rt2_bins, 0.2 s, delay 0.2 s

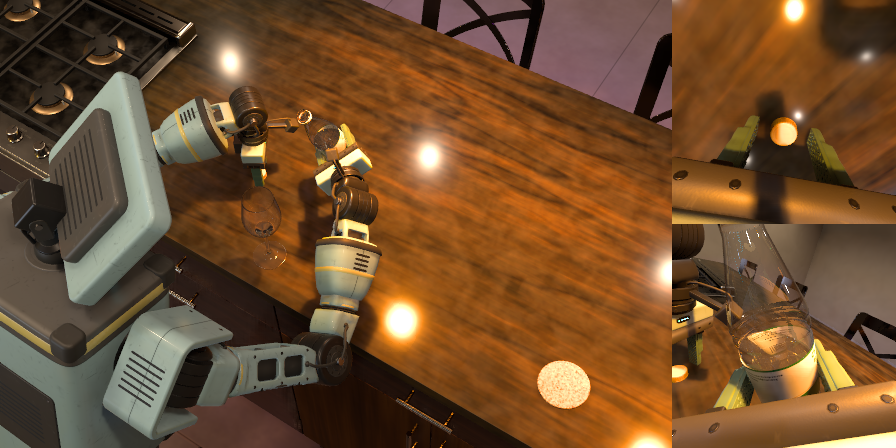R 677 -108 1057, 67 73 -15, 70 -54 47, 59. L 598 44 935, 0 0 -100, -85 -53 0, 57. Camera -327 -913 2600, 44 36 -82, 56 -83 -6

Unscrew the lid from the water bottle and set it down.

0 105 112 143 114 108 131 131 136 132 150 123 105 129 114
